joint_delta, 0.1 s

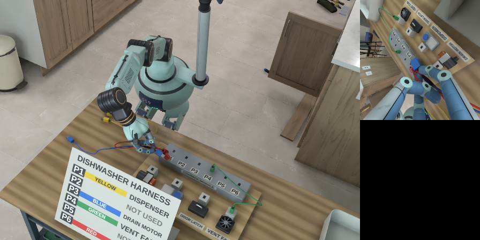R joints -16 41 36 33 92 98, 562 309 209, -16 56 -81, 11 -81 -58, 13, tips 0 28 102, 10 0 145, -5 -1 145. Torso joints 152. Base. Camera 1374 736 1333, -64 -26 -72, -46 88 9

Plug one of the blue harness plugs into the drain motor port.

R470537422494522517499t500500500i489500496m517496489 B500500500
